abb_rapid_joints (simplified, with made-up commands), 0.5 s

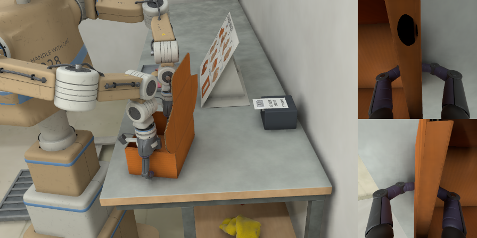R joints 84 8 -108 81 -68 -3 73, 388 -108 9, 0 4 -100, 0 100 4, 4, tips 0 -11 130, 0 10 127. L joints 86 8 -113 81 -65 -1 73, 393 119 6, 0 -2 -100, 0 100 -2, 4, tips 0 11 130, 0 -9 129. Torso joints 516. Base. Camera 761 -977 726, -26 83 -49, 96 25 -8
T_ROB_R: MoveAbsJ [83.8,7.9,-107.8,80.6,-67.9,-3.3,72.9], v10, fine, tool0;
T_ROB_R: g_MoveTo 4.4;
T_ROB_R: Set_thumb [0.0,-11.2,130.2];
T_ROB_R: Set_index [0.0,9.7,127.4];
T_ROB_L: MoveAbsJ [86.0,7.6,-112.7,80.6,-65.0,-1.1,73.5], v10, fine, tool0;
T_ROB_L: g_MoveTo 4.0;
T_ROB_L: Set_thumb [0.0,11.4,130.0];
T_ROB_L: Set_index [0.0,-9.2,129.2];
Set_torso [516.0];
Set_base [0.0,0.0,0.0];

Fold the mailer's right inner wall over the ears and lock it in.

T_ROB_R: MoveAbsJ [81.9,4.6,-109.6,75.4,-67.6,-3.6,71.6], v50, fine, tool0;
T_ROB_R: g_MoveTo 0.0;
T_ROB_R: Set_thumb [0.0,-5.0,126.3];
T_ROB_R: Set_index [0.0,5.2,125.6];
T_ROB_L: MoveAbsJ [85.1,6.9,-113.3,79.0,-64.4,-1.0,72.6], v20, fine, tool0;
T_ROB_L: g_MoveTo 0.0;
T_ROB_L: Set_thumb [0.0,4.0,125.6];
T_ROB_L: Set_index [0.0,-0.6,124.8];
Set_torso [515.1];
